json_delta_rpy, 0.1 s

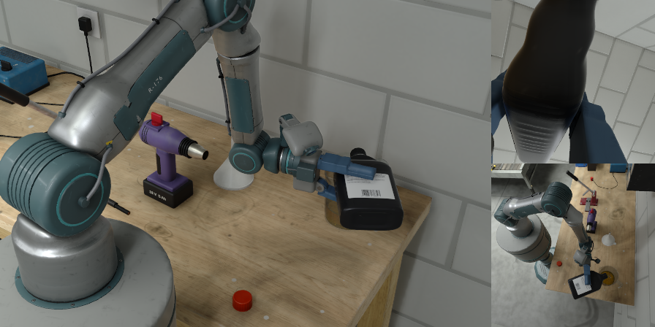R 324 -517 1102, -32 -95 1, 1 1 100, 62. Camera -729 -310 1846, 82 3 -57, 4 -100 1

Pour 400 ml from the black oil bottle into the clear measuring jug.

{"arm": {"position": {"x": 0.1, "y": 0.7, "z": 0.4}, "grip": 0.52}}
